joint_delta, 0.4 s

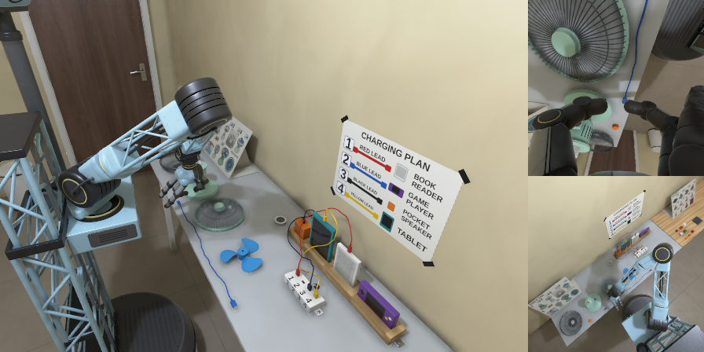R joints 43 54 73 146 96 -35 89, 406 202 131, 2 29 -96, -99 -15 -7, 25, tips 0 -25 158, 30 122 160, 0 23 160, -30 124 157. Torso joints 500. Base. Camera 206 -1011 940, 36 78 -52, 91 -41 2

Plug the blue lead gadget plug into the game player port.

R368557439490372492693500t500499501i500504496m500501500r500500500
